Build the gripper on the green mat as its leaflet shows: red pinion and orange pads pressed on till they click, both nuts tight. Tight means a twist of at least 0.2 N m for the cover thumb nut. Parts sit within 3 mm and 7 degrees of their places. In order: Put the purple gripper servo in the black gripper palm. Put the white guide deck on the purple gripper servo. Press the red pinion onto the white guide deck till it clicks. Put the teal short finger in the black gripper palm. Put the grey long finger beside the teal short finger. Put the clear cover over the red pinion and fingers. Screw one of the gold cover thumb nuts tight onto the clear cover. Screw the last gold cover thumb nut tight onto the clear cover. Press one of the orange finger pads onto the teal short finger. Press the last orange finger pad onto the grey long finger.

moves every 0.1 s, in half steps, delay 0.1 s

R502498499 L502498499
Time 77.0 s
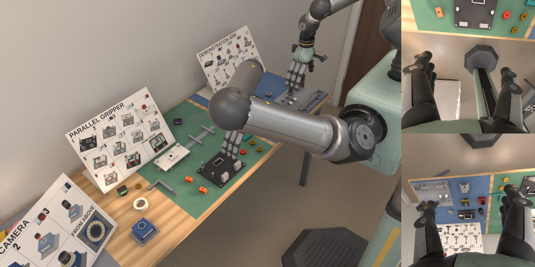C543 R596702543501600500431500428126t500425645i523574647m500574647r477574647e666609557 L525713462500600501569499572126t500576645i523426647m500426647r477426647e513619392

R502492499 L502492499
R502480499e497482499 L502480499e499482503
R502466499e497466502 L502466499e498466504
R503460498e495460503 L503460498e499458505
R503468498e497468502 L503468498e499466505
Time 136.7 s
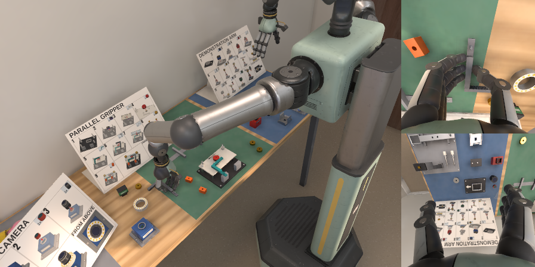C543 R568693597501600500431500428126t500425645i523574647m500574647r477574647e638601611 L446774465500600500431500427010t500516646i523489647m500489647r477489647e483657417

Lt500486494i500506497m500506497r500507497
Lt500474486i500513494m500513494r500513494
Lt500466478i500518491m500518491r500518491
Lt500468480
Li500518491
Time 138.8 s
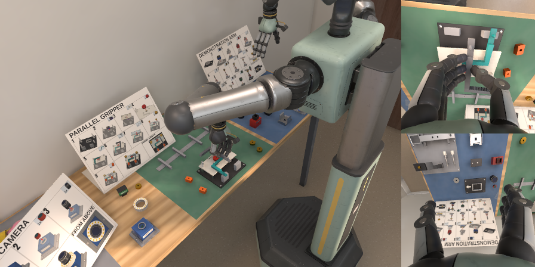C543 R568694597501600500431500428126t500425645i523574647m500574647r477574647e638601611 L508755492500600500431500427006t500513644i523490646m500490646r477490646e477654433

L539514514
L522508505
L510502501500500500500
hold
hold
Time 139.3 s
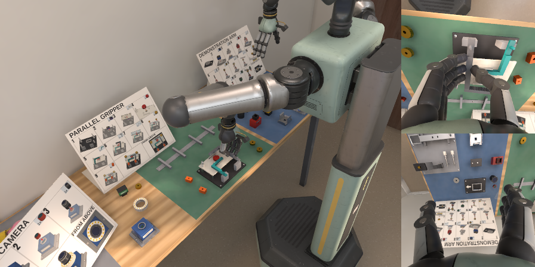C543 R568693597501600500431500428126t500425645i523574647m500574647r477574647e638601611 L513757494500600500432500427006t500513644i523490646m500490646r477490646e476655439

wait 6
L500500500
hold
Lt500470482i500519491m500518491r500518491
hold
hold
L503506498504500495500
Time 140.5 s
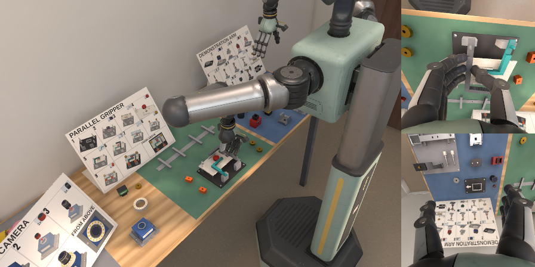C543 R568693597501600500431500428126t500425645i523574647m500574647r477574647e638601611 L513757494500600500431500427006t500513644i523490646m500490646r477490646e476656439

L502514496507500489500
L501518497507500491500
L501520497504500495500
L502516499503500498500
L503512501
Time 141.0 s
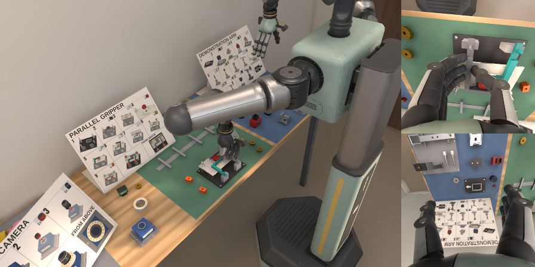C543 R568693597501600500431500428126t500425645i523574647m500574647r477574647e638601611 L513762494506600505432508427006t500513644i523490646m500490646r477490646e478658432

hold
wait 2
Lt500477488i500515494m500514494r500514494
Lt500492497i500505498m500505498r500505498
Lt500501500i500499500m500499500r500499500
hold
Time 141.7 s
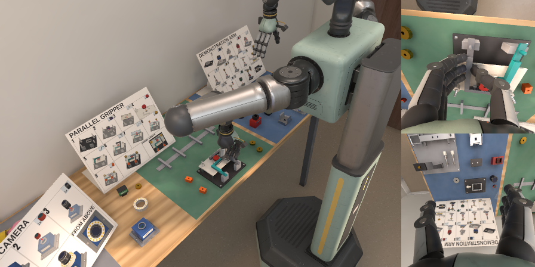C543 R568693597501600500431500428126t500425645i523574647m500574647r477574647e638601611 L513763494506600505432508427007t500514644i523489647m500489647r477489647e478659432

Lt500501500
Lt500501500i500500499m500500499r500500499
Lt500503500i500498500m500498500r500498500
Lt500506500i500493499m500494499r500494499
Lt500507501i500493500m500494500r500494500
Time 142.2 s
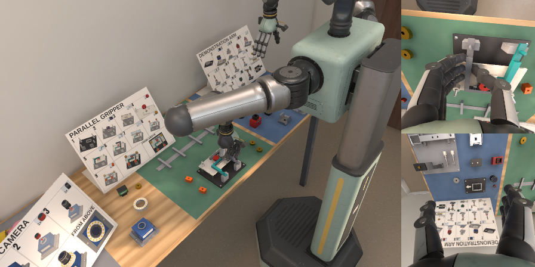C543 R568693597501600500431500428126t500425645i523574647m500574647r477574647e638601611 L513763494506600505432508427011t500515644i523487647m500487647r477487647e478659432

Lt500508501i500496500m500496500r500496500
L502498499498500501500t500507501
L502490499496500505500t500507501
L503480501493500509500
L503480501493500509500t500499500
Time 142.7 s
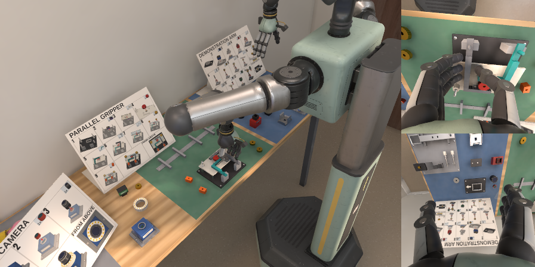C543 R568693597501600500431500428126t500425645i523574647m500574647r477574647e638601611 L513762494505600503432506427023t500523645i523482647m500482646r477482646e477658434

L501484502495500508500t500496500
Lt500495500
hold
hold
hold
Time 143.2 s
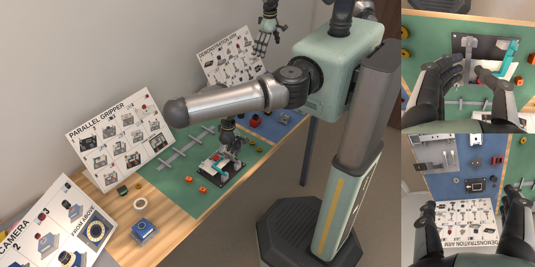C543 R568693597501600500431500428126t500425645i523574647m500574647r477574647e638601611 L513759494500600500432500427021t500520645i523482647m500482646r477482646e476657439

hold
Lt500508503i500489503m500492503r500488503
Lt500526506i500461504m500474505r500461504
Lt500541504i500437495m500456503r500436495
Lt500547498i500432481m500454497r500432482
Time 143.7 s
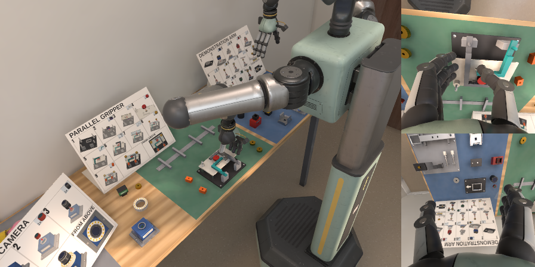C543 R568693597501600500431500428126t500425645i523574647m500574647r477574647e638601611 L513759494500600500431500427049t500533649i523458652m500466651r477458651e476657439

Li500452479m500468495r500452479
Lt500521494
Lt500510496i500490492r500491492
hold
L501498502r500497497
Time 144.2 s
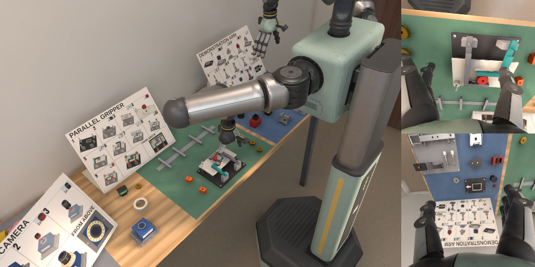C543 R568693597501600500431500428126t500425645i523574647m500574647r477574647e638601611 L513759494500600500431500427126t500573646i523399631m500427647r477400632e476657439

L500492516500494500500i500497497r500498498
L496488535500486500500t500499500i500497497m500501500r500496497e493486539
L490486564500476500500t500495500m500505500
L484484589500468500500t500491500m500508500
L482482602500462500500t500489500i500497497m500509500
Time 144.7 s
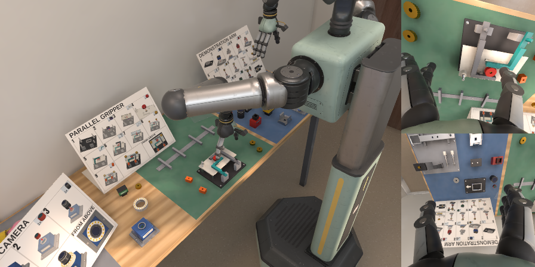C543 R568694597501600500431500428126t500425645i523574647m500574647r477574647e638601611 L511756508500600500445500417120t500570645i523400632m500432647r477398630e474654452

L481482609500460500500t500490499m500510499
L483494608501460502500t500492499m500510499e508498595
L481506609501458502500t500494500m500510500e514502597
L480514607500460500500t500494500m500510500
L480518607501460502500t500494500m500511500
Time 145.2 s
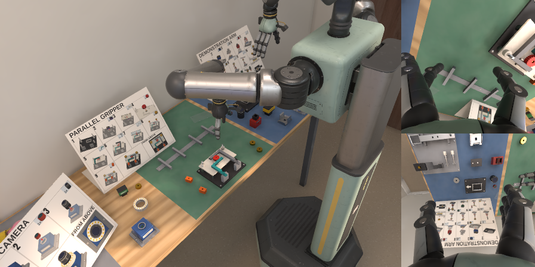C543 R568693597501600500431500428126t500425645i523574647m500574647r477574647e639601610 L505756538501600499481499402093t500558645i523401632m500447647r477398629e477655478

L482520606501460502500t500492500m500511496
L482522606501460502500t500492500m500511492
L480522607503460501500t500491500
L480522607503460501500t500492497m500505493e552524587
L483520604501462502500t500491494m500503494e564520592
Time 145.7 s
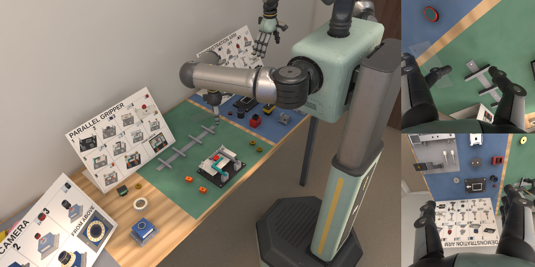C543 R568693597501600500431500428126t500425645i523574647m500574647r477574647e639601610 L500762565501600499516499401069t500549645i523401632m500462639r477398629e485660497

L483518596502466503500t500491491
L485516579502470503500t500495494m500501498
L488510554501478502500t500496494
L492504533503488501500t500497496m500501500
L496502516503494501500t500498502i500498498m500507499r500502501
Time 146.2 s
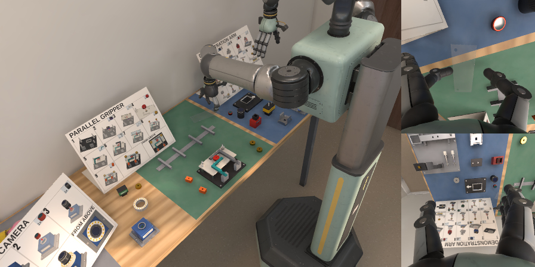C543 R568694598501600499431500428126t500425645i523574647m500574647r477574647e639601610 L496766588501600499543499410054t500537635i523401632m500465635r477398629e505667520

Lt500502502i500497497m500500501r500500499
Lt500500499m500499500r500499499
L500498496501500502500m500497500
Lt500499497
L501496497
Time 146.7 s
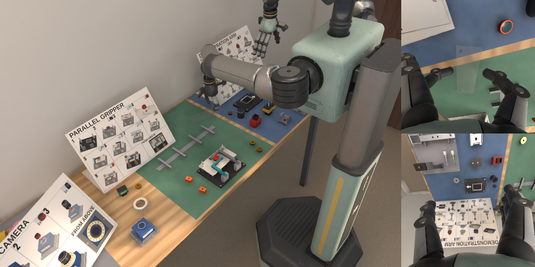C543 R568694597501600499431500428126t500425645i523574647m500574647r477574647e639601610 L495767589500600500545500410053t500536634i523402633m500466635r477397629e506667521

hold
hold
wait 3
L499500494
hold
hold
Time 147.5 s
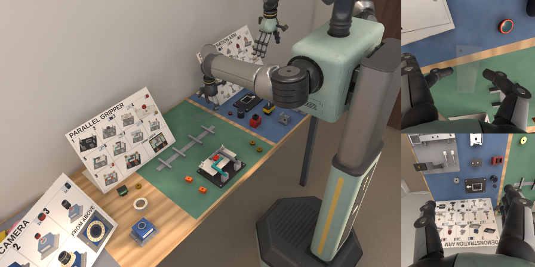C543 R568694598501600499431500428126t500425645i523574647m500574647r477574647e639601610 L495767589500600500545500410053t500536633i523402633m500465634r477397629e505667521

L501498495
hold
L500498496
L488506491
L475516485
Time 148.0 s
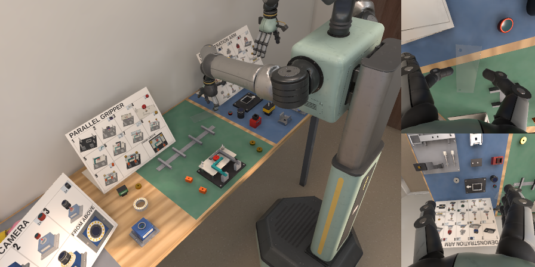C543 R568694597501600499431500428126t500425645i523574647m500574647r477574647e639601610 L495767589500600500544500410053t500536633i523402633m500465634r477397629e505667521

L463526478
L460532475
L471532483
L488528491
L501520495
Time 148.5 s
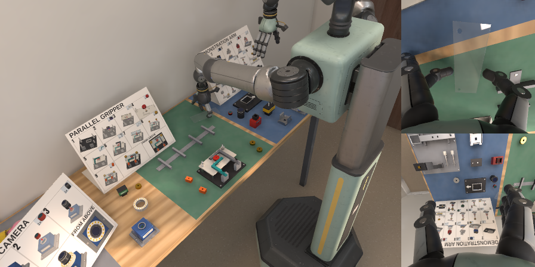C543 R568694597501600499431500428126t500425645i523574647m500574647r477574647e639601610 L486776584500600500545500410053t500536633i523402633m500465634r477397629e506673520

L502512496
hold
L501504495
Lt500500501m500499501
hold
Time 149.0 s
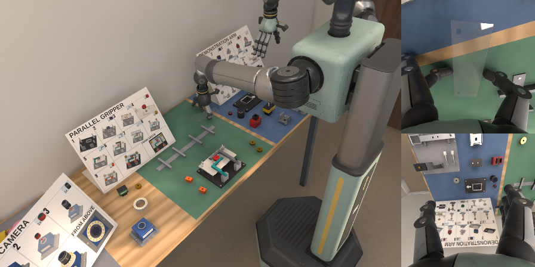C543 R568693597501600500431500428126t500425645i523574647m500574647r477574647e639601610 L486777584500600500545500410053t500536632i523402633m500465634r477397629e507674520

hold
Lt500497497m500503497
Lt500495496m500505496
Lt500495497m500505497
Lt500500501m500501500r500501501
Lt500498501i500498499m500505500r500505504
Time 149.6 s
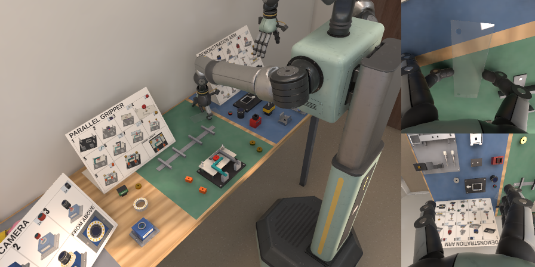C543 R568694598501600499431500428126t500425645i523574647m500574647r477574647e639601610 L486778584500600500544500410049t500534630i523401633m500467631r477397629e507674520

Li500502502r500506505
Lt500496500i500504503m500506499r500506505
Lt500496499i500506504r500506505
Li500506504m500505498r500506505
Li500507505r500507505
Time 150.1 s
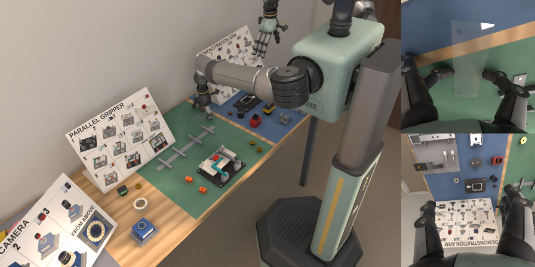C543 R568693597501600499431500428126t500425645i523574647m500574647r477574647e639601610 L486777584500600500545500410048t500535631i523404635m500469632r477404635e506674520

Li500507504m500504499r500507505
L501498495
L503490493i500507504r500506504
L503482493
L503474493i500505503
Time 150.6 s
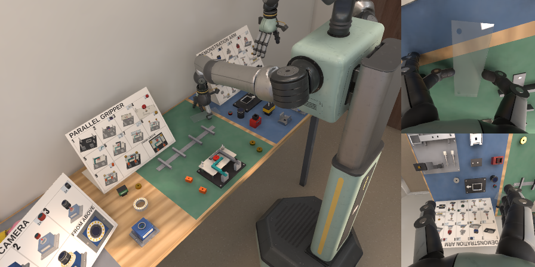C543 R568694598501600499431500428126t500425645i523574647m500574647r477574647e639601610 L486776584500600501544501410048t500534631i523412639m500469632r477411640e505672519

L500470481499496498500i500505503r500503502
L499468456499494498500
L498470427500492500500e428472431
L495470405500488500500
L495472391500486500500
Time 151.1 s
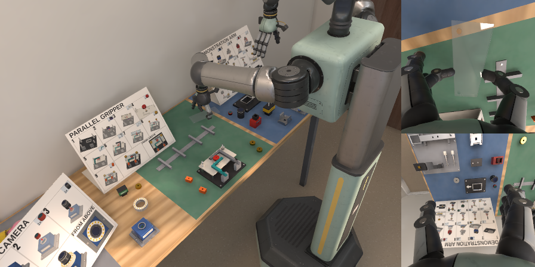C543 R568694598501600499431500428126t500425645i523574647m500574647r477574647e639601611 L485768570500600500551500414048t500534631i523417642m500469632r477414642e489666503

L495472386499486498500
L496472384499484498500
L497472383499484498500
L497474383499486498500e470482392
L496474384499486498500e478476394
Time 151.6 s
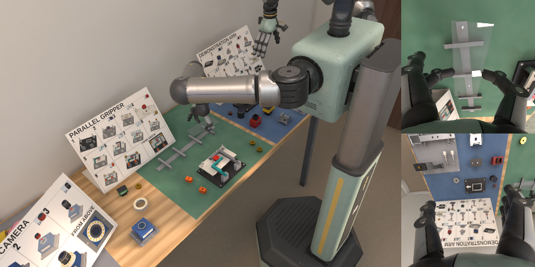C543 R568694597501600499431500428126t500425645i523574647m500574647r477574647e639601611 L484761542500600500561500421047t500534631i523417642m500469632r477414642e478663477

L494472389500486500500e487468401
L495474391497486499500e495470398
L497478406499488498500e501480413
L500484426499490498500
L500486449497492499500
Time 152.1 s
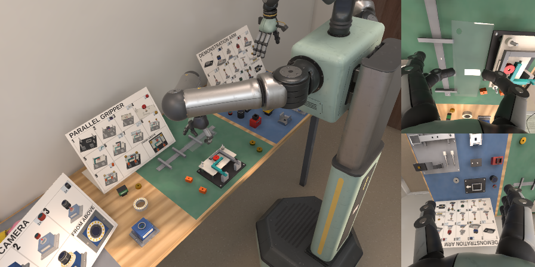C543 R568694597501600500431500428126t500425645i523574647m500574647r477574647e638601611 L483754512500600501571500430047t500534631i523417642m500469632r477414642e475656444

L499490471
L502494487500498500500
hold
L502498499
hold
hold
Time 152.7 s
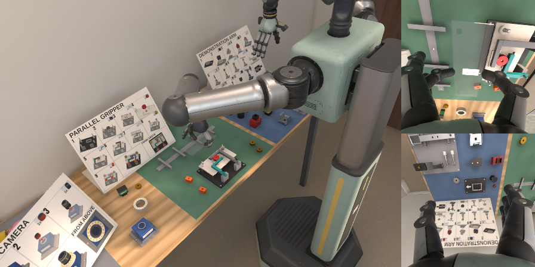C543 R568693597501600500431500428126t500425645i523574647m500574647r477574647e638601611 L482753507500600500573500432047t500534631i523417642m500469632r477414642e476655440

hold
hold
L503498501
L504498502
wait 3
B496500500
B484499500
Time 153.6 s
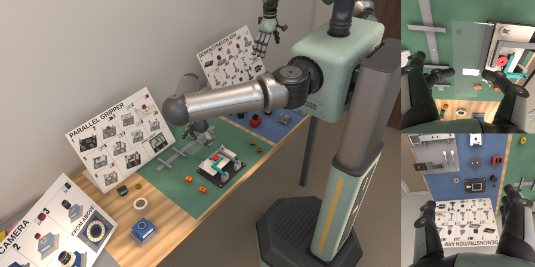C543 R568693597501600500431500428126t500425645i523574647m500574647r477574647e639601610 L482753508500600500573500432047t500534631i523417642m500469632r477414642e476655440

B469498501
B459498501
B457497500
B465498500
B480499500
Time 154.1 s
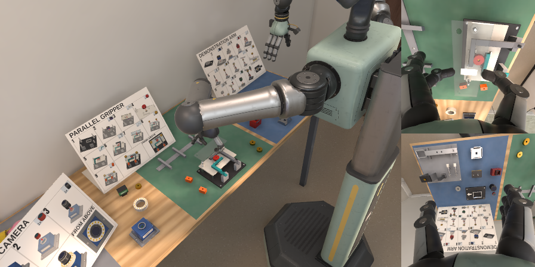C543 R583692584500600500431500428126t500425645i523574647m500574647r477574647e654601597 L497752494500600501573501432047t500534631i523417642m500469632r477414642e491655426

hold
hold
hold
hold
hold
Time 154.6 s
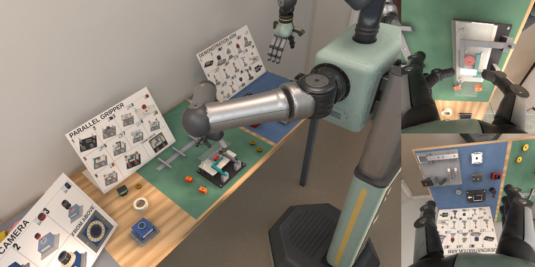C543 R582694585501600499431500428126t500425645i523574647m500574647r477574647e654601597 L497754495501600500573499432047t500534631i523417642m500469632r477414642e492655427

hold
hold
hold
hold
hold
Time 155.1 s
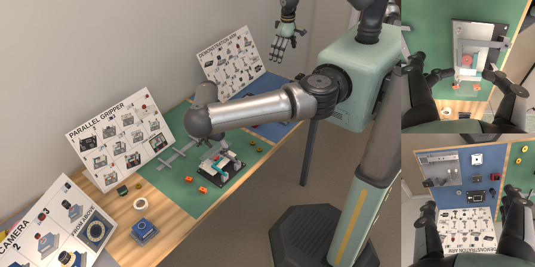C543 R584694583501600500431500428126t500425645i523574647m500574647r477574647e654601597 L498753494500600500573500432047t500534631i523417642m500469632r477414642e492655426

hold
hold
hold
hold
hold
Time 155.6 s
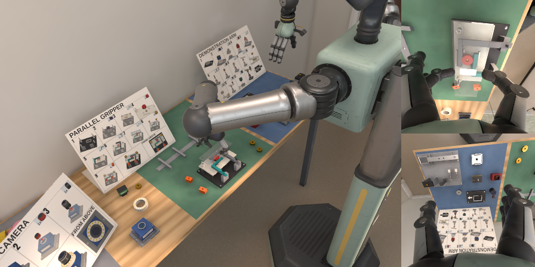C543 R584693583501600500431500428126t500425645i523574647m500574647r477574647e655601597 L499753494500600500573500432047t500534631i523417642m500469632r477414642e492655426

L501512502498500501500
L499524503498502501500
L501526502498502501500
L503522501
L503514501
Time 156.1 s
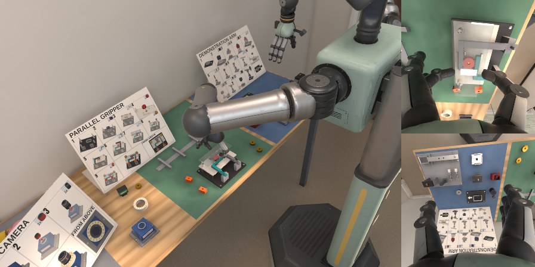C543 R584693583501600500431500428126t500425645i523574647m500574647r477574647e654601597 L498758494500600499573499431047t500534631i523417642m500469632r477414642e492658429

L502508499
L502504499
hold
hold
hold
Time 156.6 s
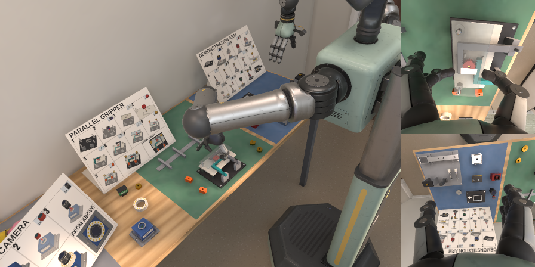C543 R584693583501600500431500428126t500425645i523574647m500574647r477574647e655601597 L498760494500600499573499431048t500534631i523417642m500469632r477414642e492658429

hold
L503504501
L503510501
L502512499
L502508499
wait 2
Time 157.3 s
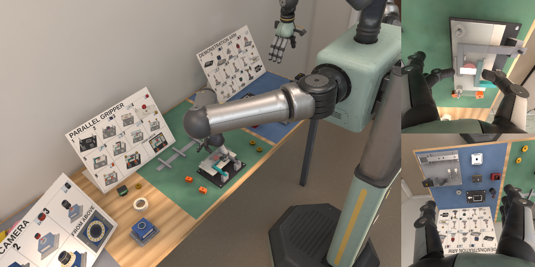C543 R584693583501600500431500428126t500425645i523574647m500574647r477574647e655601597 L498763494500600499573499431048t500534631i523417642m500469631r477414642e492660430

hold
L502502499t500498499m500502500
Lt500500501m500501500
Lt500501501m500499501
Lm500499502
Lt500501501m500498503
Lt500501502m500498504
Lt500503505m500497505
Lt500503504m500497504
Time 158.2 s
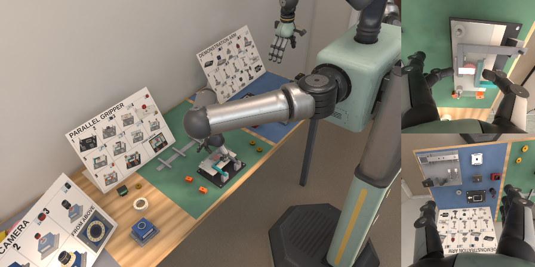C543 R584694583501600500431500428126t500425645i523574647m500574647r477574647e654601597 L498763494500600499573499431052t500536632i523417642m500466635r477414642e492660430

Lm500498504
Lm500500501
L503488501i500495497r500495497
L503474501i500489493m500500499r500490493
L502470499503500501500i500487492r500488491
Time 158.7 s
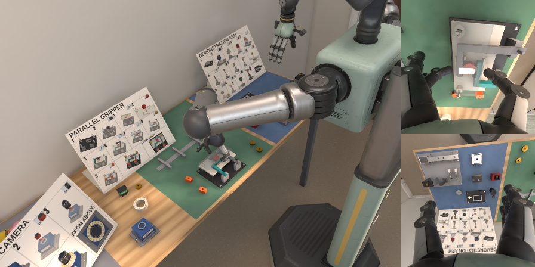C543 R584693583501600500431500428126t500425645i523574647m500574647r477574647e655601597 L498761495500600499572499431057t500538636i523412640m500464638r477410639e492659429

L501476497i500489493m500499499r500490492
L502484499i500492494r500493494
Li500494495r500495496
hold
hold
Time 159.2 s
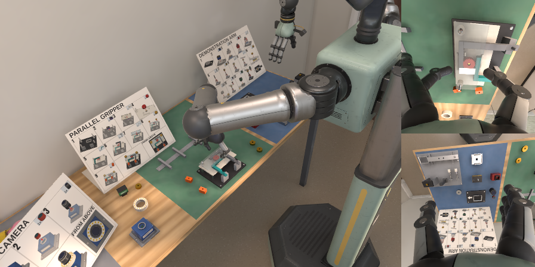C543 R584693583501600500431500428126t500425645i523574647m500574647r477574647e654601597 L498758495499600500573500431057t500538636i523399630m500463637r477398629e492658428

hold
Lt500502501i500499499m500498501
Lt500511507m500490506
Lt500524511m500477510
Lt500531508m500471508
Lt500526503m500475503
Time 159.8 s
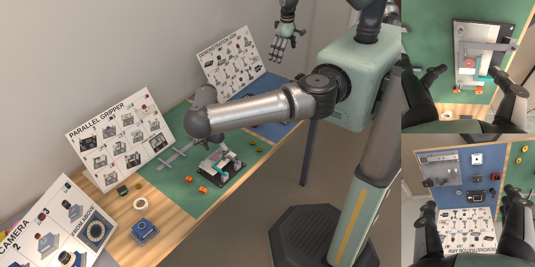C543 R584693583501600500431500428126t500425645i523574647m500574647r477574647e654601597 L498758494500600500573500431101t500559646i523398629m500441647r477398629e492658428

Lm500485500
Lt500508499
hold
hold
L514488503500506500500
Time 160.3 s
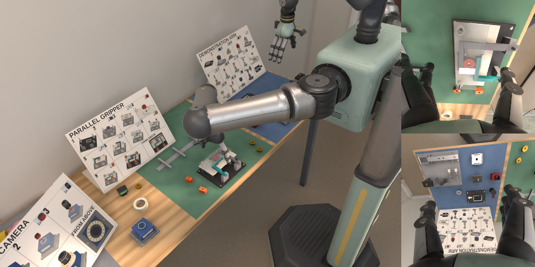C543 R584693583501600500431500428126t500425645i523574647m500574647r477574647e655601597 L498758495500600500573500431126t500575645i523398629m500425647r477398629e492658428

L531480509499512498500t500498500m500502500
L556478520500524500500t500495500m500506500e495490531
L579484530500534500500t500492500m500509500e494490548
L592496533500540500500t500490500m500510500e494484571
L599508534500544500500t500490499m500510499e498490585
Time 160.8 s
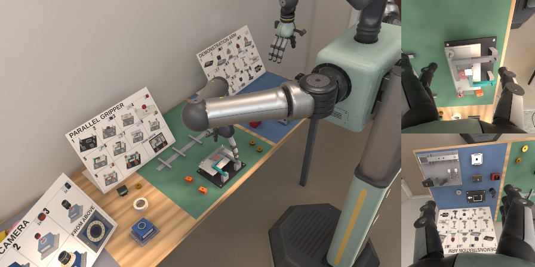C543 R584693583501600500431500428126t500425645i523574647m500574647r477574647e654601597 L512754500500600500556500417118t500569645i523397629m500434647r477398629e491656434

L598516535500544500500t500491499m500510499e503508591
L598522535501544497500t500493499m500510499e508518591
L594526532501540497500t500494500m500510500
L587522529500538500500t500494500m500511500
L568516524500530500500t500493500m500512500
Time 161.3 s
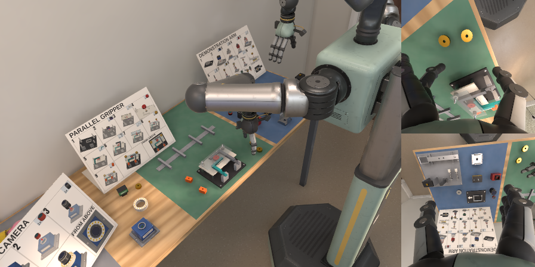C543 R584693583501600500431500428126t500425645i523574647m500574647r477574647e655601596 L538760509500600500519500402091t500558645i523397629m500449646r477398629e492658458

L552512517502522499500t500491500m500512500
L531506509502514499500t500491500m500512500
L518504503500508500500t500491500m500511500
Lt500491500m500512500
Lt500491500m500505500
